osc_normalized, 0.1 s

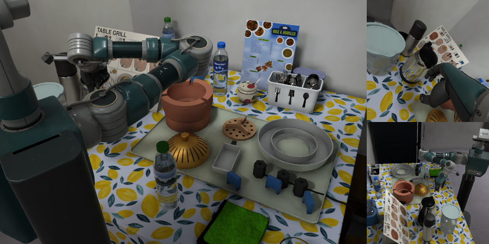R 410 -256 280, 0 0 -100, 87 -48 0, 43, tips 15 18 124, 24 76 125, 6 75 125, -10 40 66, -21 39 60. Base. Camera -547 20 845, 67 -44 -60, -58 -82 -4

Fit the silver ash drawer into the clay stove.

[-0.050, -0.161, -0.043, -0.002, 0.003, -0.060, 0.08, 0.000, 0.000, 0.000, 0.000, 0.000, 0.000, 0.000, 0.000, 0.000, 0.000, 0.000, 0.000, 0.000, 0.000, 0.000, 0.000, 0.000, 0.000]
